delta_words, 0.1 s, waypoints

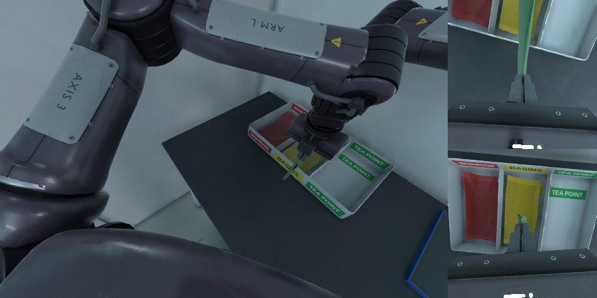R 367 376 420, 16 97 18, 72 0 -69, 3. L 219 378 268, 12 99 12, 72 0 -70, 3. Base. Camera 1410, 0 79 61, 100 0 0

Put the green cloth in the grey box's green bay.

R up 1 near 1 tipaway 0 close 3 L up 1 near 1 tipaway 0 close 3 B512407430
